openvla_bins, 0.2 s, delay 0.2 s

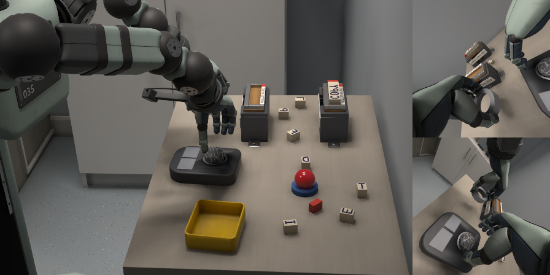R 11 0 1282, 5 87 50, 39 -47 79, 58, tips 13 4 104, 18 74 105, 4 75 105, -10 75 102. L -1 -71 1394, 5 86 50, -96 19 -23, 50, tips 12 -6 104, 18 -69 105, 3 -70 105, -11 -64 102. Base. Camera 716, -6 -87 -50

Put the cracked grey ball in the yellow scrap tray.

129 134 133 128 128 128 161 128 132 128 128 124 128 128 125 128 128 124 128 128 128 128 128 128 128 111 128 128 128 128 128 128 128 128 128 128 128 128 128 128 128
